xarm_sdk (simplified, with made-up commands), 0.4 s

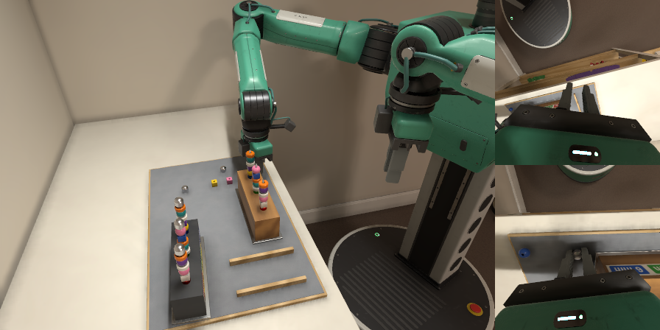R 491 -266 24, 1 0 -100, 19 98 0, 17. L 453 103 241, 1 -1 -100, 71 71 0, 20. Camera 906 372 587, -42 -70 -57, -84 54 -3
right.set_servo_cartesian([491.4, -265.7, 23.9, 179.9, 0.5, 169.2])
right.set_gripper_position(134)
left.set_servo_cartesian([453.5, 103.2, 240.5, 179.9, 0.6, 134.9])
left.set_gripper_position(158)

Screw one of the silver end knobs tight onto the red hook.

right.set_servo_cartesian([490.8, -265.9, 49.7, 179.9, 0.5, 169.1])
right.set_gripper_position(91)
left.set_servo_cartesian([453.3, 103.2, 240.6, 179.8, 0.6, 134.9])
